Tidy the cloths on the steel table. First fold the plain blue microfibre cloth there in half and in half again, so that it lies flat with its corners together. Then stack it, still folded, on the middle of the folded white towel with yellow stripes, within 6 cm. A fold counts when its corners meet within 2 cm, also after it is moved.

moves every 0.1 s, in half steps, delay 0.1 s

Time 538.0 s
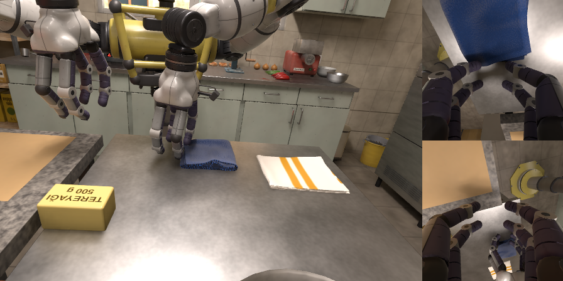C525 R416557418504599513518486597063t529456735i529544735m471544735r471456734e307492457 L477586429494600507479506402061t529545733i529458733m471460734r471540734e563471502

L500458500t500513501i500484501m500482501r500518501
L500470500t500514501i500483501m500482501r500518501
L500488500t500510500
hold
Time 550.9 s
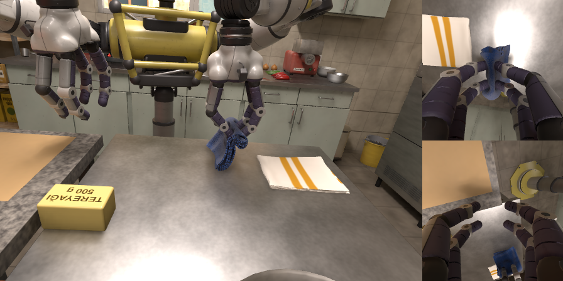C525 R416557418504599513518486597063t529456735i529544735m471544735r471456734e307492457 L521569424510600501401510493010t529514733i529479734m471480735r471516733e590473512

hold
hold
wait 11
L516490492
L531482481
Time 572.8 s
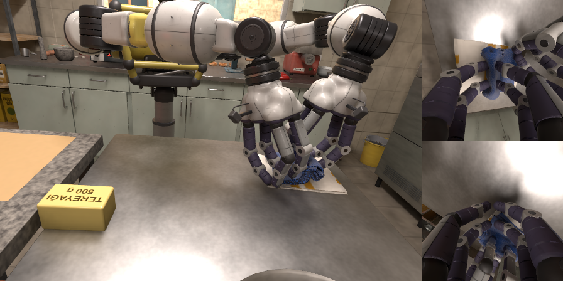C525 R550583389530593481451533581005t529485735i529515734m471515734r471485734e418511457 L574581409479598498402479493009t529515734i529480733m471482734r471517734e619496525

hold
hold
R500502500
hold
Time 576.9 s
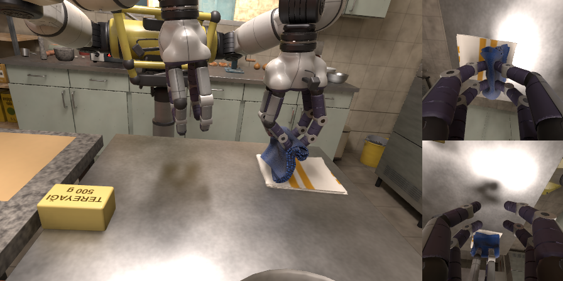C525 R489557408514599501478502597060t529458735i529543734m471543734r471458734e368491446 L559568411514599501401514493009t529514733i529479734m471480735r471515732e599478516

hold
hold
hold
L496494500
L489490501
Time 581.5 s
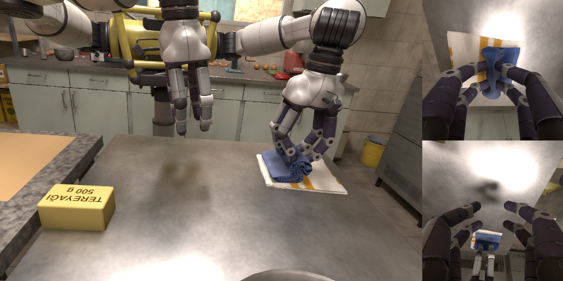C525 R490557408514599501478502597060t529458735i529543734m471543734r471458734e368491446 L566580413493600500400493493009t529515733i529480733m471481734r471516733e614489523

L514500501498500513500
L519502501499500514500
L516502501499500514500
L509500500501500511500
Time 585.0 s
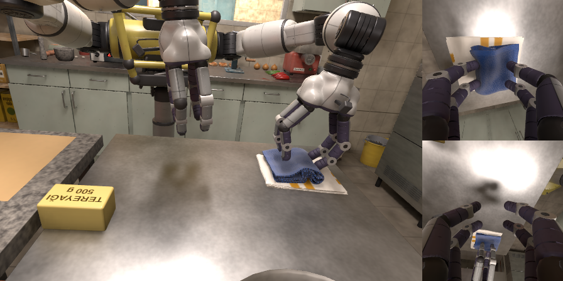C525 R490557408514599501478502597060t529458735i529543734m471543734r471458734e368491446 L571580413483598501402483507082t530553734i529445734m471446734r471555735e619494525

Li500502500r500497500
hold
Lm500501500
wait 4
L502500499
L504500500
L506498499
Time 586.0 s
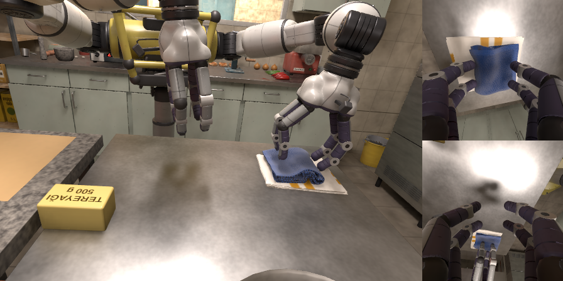C525 R490557408514599501478502597060t529458735i529543734m471543734r471458734e368491446 L572580413483598501402483507091t530558734i529442734m471441734r471558734e619495525

L507496501
L509496500
L511496499
L512496498
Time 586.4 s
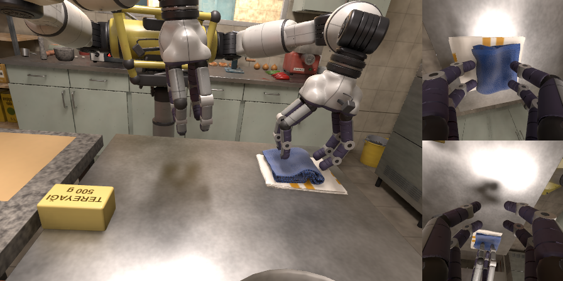C525 R490557408514599501478502597060t529458735i529543734m471543734r471458734e368491446 L573579413482598501402482507091t530558734i529442734m471441734r471558734e619495526

L512494498
L513490500
L513486500
L511486499
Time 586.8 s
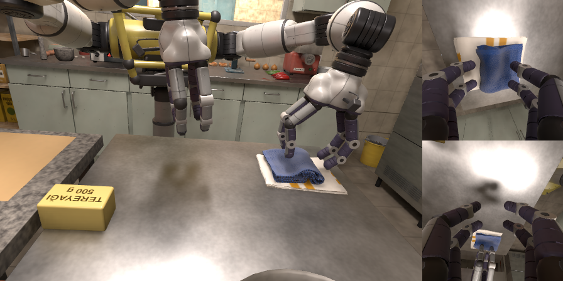C525 R490557408514599501478502597060t529458735i529543734m471543734r471458734e368491446 L576578413482598501402482507091t530558734i529442734m471441734r471558734e620494526

L511486499
L506490499
hold
L500500500
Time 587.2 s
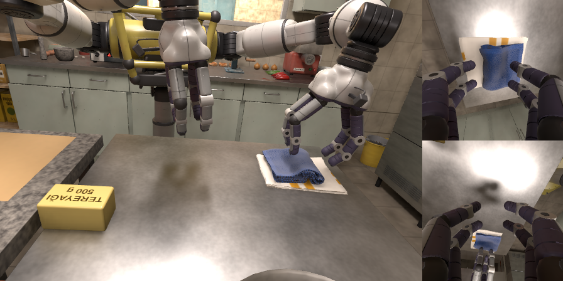C525 R490557408514599501478502597060t529458735i529543734m471543734r471458734e368491446 L578575412482598501402482507091t530558734i529442734m471441734r471558734e620494526

hold
Lt500499500m500501500
L493500499500500496500t500488500i500512500m500512500r500488500
L484500495499500489500e482478491
L477500494498500483500t500488500i500512500m500512500r500488500
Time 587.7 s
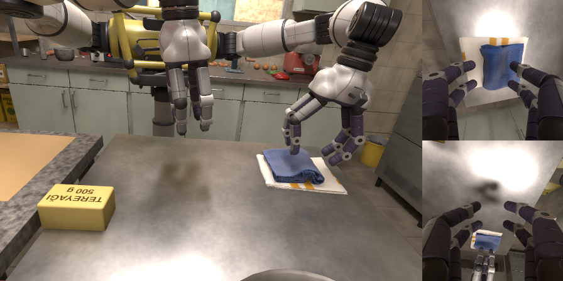C525 R490557408514599501478502597060t529458735i529543734m471543734r471458734e368491446 L578575412483599501402483507084t530554734i529445734m471444734r471556734e619493526

L475498495498500483500t500496499i500505499m500505499r500495499
R500500500 L475500495498500483500t500487497i500519496m500519496r500481496
L476500492498500483500t500495499i500507499m500507499r500493499
L477500494501500484500t500486497i500519496m500519496r500481496
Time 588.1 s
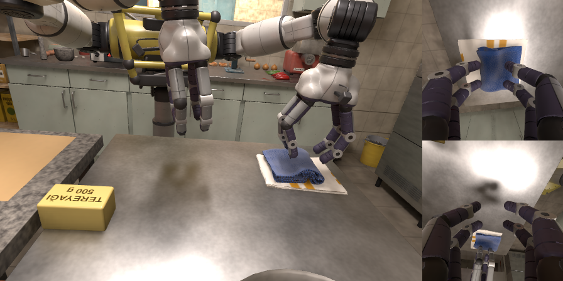C525 R490557408514599501478502597060t529458735i529543734m471543734r471458734e368491446 L573575411496600500400496507056t530541733i529459733m471459733r471541733e614488523

L475500495501500484500t500506502i500492502m500492502r500508502
L482508496499500489500i500490503m500490503r500510503
L487520498
L497532499
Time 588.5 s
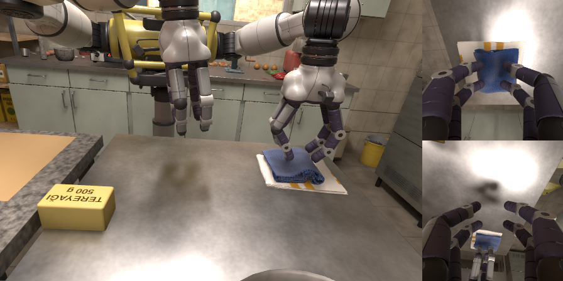C525 R489557407514599501478502597060t529458735i529543734m471543734r471458734e368491446 L569575410507600500400507507053t530540734i529462734m471462734r471538734e608485519

L500534500500500500500
L500530500
L498524501
L500520500
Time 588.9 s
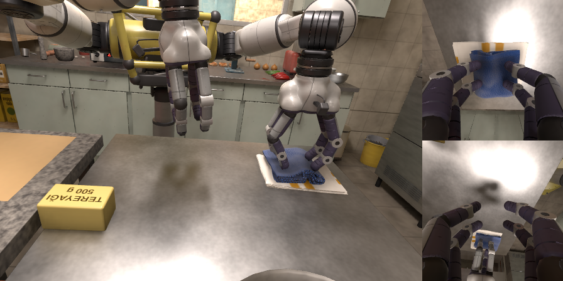C525 R490558407514599501478502597060t529458735i529543734m471543734r471458734e368491446 L568581410507600500400507507059t530542734i529458735m471458735r471542735e608488518

L500514500
L500508500
hold
Lr500501500
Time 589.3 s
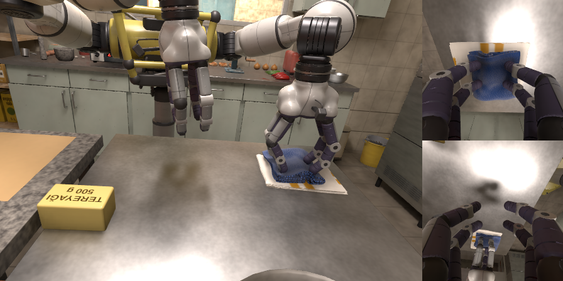C525 R490557408514599501478502597060t529458735i529543734m471543734r471458734e368491446 L568585410507600500400507507059t530542734i529458735m471458735r471542735e608489518

Li500499500
hold
L502506499501500502500t500501501
L502506499500500504500
L503506501500500504500
Lr500502500
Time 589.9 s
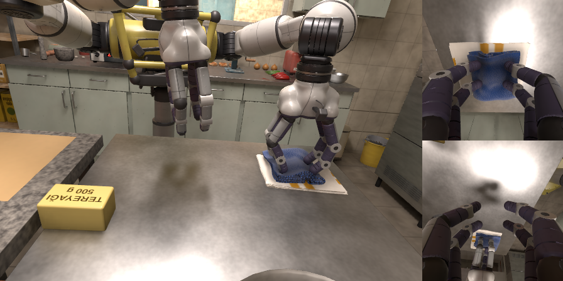C525 R489557408514599501478502597060t529458735i529543734m471543734r471458734e368491446 L568585409506600500400506507059t529542735i529457735m471458735r471542734e609489518

Lt500501500m500499499
Li500499500
Lm500499500
Li500487500m500486501
Li500487501
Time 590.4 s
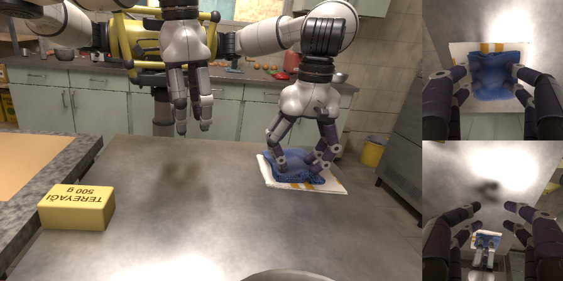C525 R489557408514599501478502597060t529458735i529543734m471543734r471458734e368491446 L568585410505600500400505507059t529543735i529458734m471457734r471543734e609490518

Li500487500m500486500
Li500489500m500490500
hold
Li500495500
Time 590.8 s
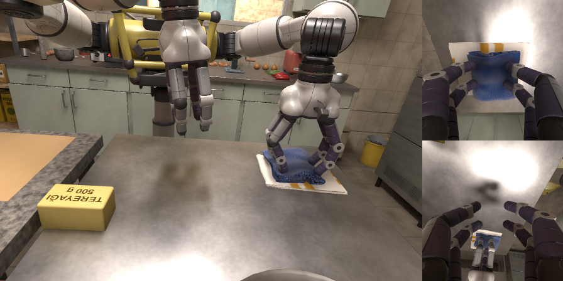C525 R490557408514599501478502597060t529458735i529543734m471543734r471458734e368491446 L568585410505600500400505507074t529543735i529443735m471442734r471543734e609490518

hold
hold
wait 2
L500490500
L500476500
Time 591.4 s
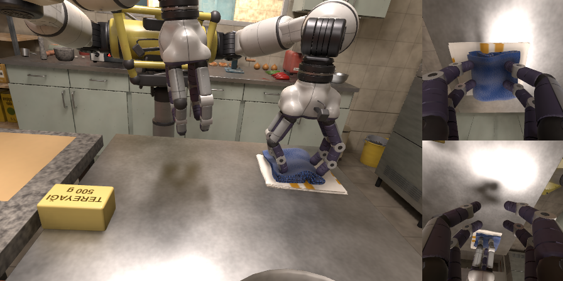C525 R489557408514599501478502597060t529458735i529543734m471543734r471458734e368491446 L568585410504600500400504507078t529543735i529438735m471439734r471543734e610490518

L498464501e492478502
L498460501
L499464498
L500478500
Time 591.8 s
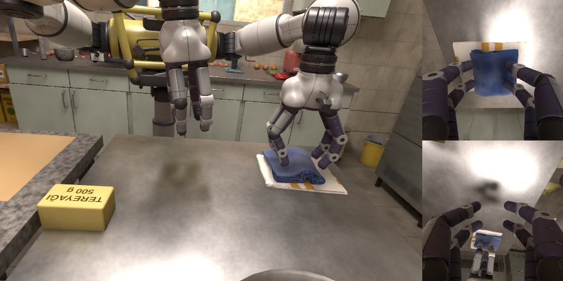C525 R490557408514599501478502597060t529458735i529543734m471543734r471458734e368491446 L568578410505600499400505507079t529543735i529438735m471439734r471544734e609486519

L502490499
hold
L500498500
hold
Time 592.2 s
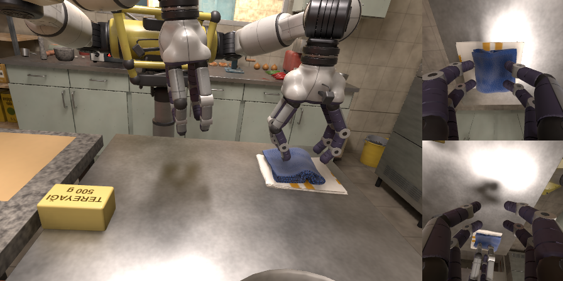C525 R490557408514599501478502597060t529458735i529543734m471543734r471458734e368491446 L568575410505600500400505507079t529543735i529438735m471439734r471544734e608485519

Lt500484500i500513500m500513500r500491501
Lt500488502i500507503m500507503r500493502
Lt500487501i500507503m500507503r500493502
Lt500484499i500507503m500507503r500493502
Li500510501m500510501r500491500
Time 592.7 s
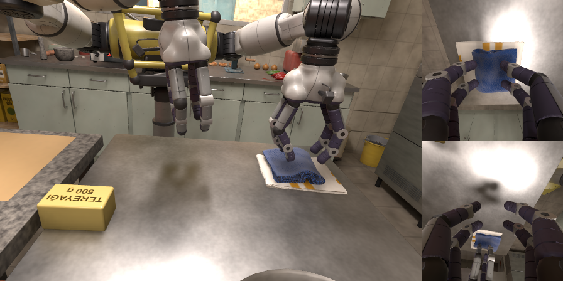C525 R490557408514599501478502597060t529458735i529543734m471543734r471458734e368491446 L568575410505600500400505507058t529530736i529446737m471446737r471537736e608485519

Li500511500m500511500r500489499
Li500512500m500512500r500489499
Li500512499m500512499r500489498
Li500512499m500512499r500491498
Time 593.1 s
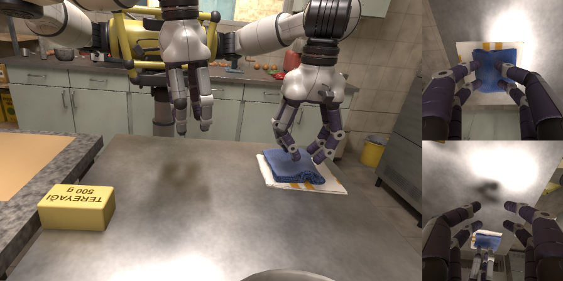C525 R490557408514599501478502597060t529458735i529543734m471543734r471458734e368491446 L568575410505600500400505507031t529516735i529459738m471459738r471525736e608485519

Li500512498m500512498r500494499
Li500512498m500512498
Li500512498m500512498
Li500511498m500510498
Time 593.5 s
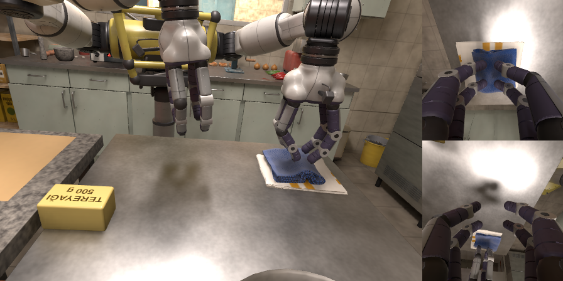C525 R489557408514599501478502597060t529458735i529543734m471543734r471458734e368491446 L568575410505600500400505507016t529515735i529474736m471474736r471516735e608485519

L497500499i500507499
L487504500
L475508500501500497500
L469512501500498496500m500501500
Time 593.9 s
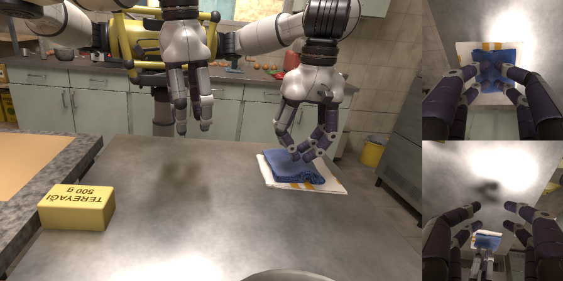C525 R490557408514599501478502597060t529458735i529543734m471543734r471458734e368491446 L567575410505600500400505507006t529515735i529484735m471484734r471516735e608485519

L469518501499498494500
L473526501499498494500
L481532499
L488530499499500498500
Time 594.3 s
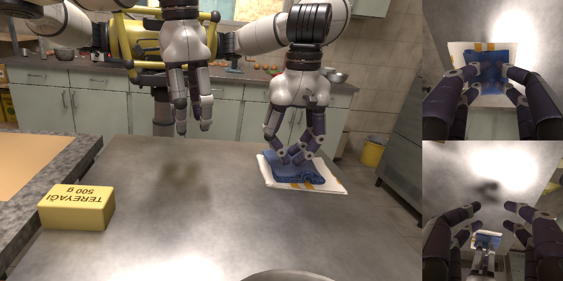C525 R489557408514599501478502597060t529458735i529543734m471543734r471458734e368491446 L561579410509600500401509505005t529515735i529484735m471484734r471516735e604485516

L496528500
L498518501
L500512500
L500508500e499500498
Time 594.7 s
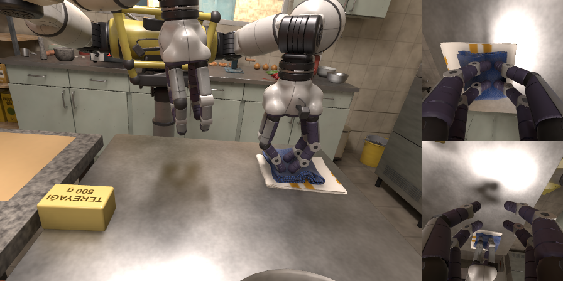C525 R490557408514599501478502597060t529458735i529543734m471543734r471458734e368491446 L559584409510599499401510505005t529515734i529484735m471484734r471515735e603487515

Le497496499
hold
hold
hold
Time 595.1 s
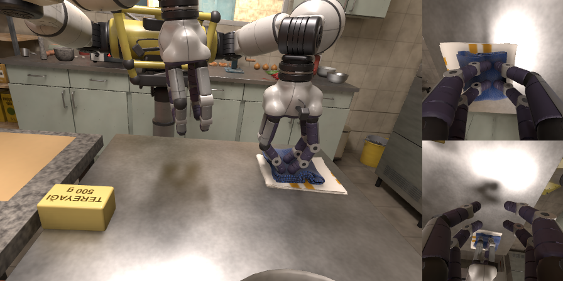C525 R489557408514599501478502597060t529458735i529543734m471543734r471458734e368491446 L559585409510600499401510505005t529515734i529484735m471484734r471515734e603487515

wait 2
Li500493499m500493499
hold
Li500493499m500493499
Li500491500m500490500
Li500490501m500489501
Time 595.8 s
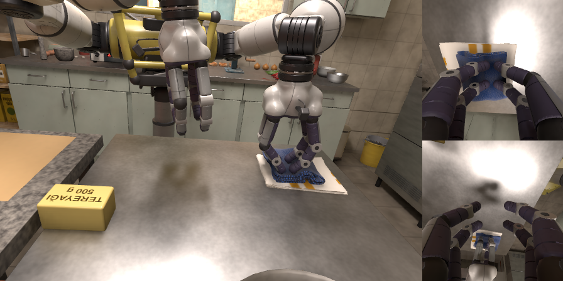C525 R489557408514599501478502597060t529458735i529543734m471543734r471458734e368491446 L559585409510600499401510505009t529514734i529480733m471479733r471514734e603487515

Li500489501m500488501
Li500488502m500488502
Li500488501m500488501
Li500488501m500488501
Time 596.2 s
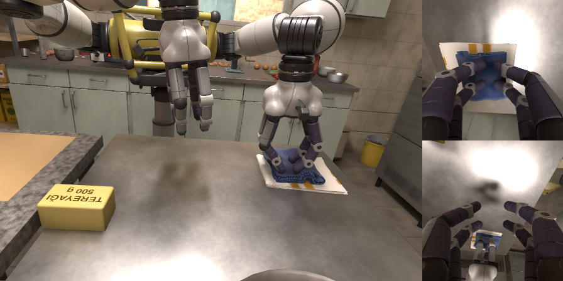C525 R489557408514599501478502597060t529458735i529543734m471543734r471458734e368491446 L559585409510600499401510505018t529514734i529470733m471467733r471514734e603487515

Li500487502m500488501
Li500487502m500487501
Li500487501
Li500489501
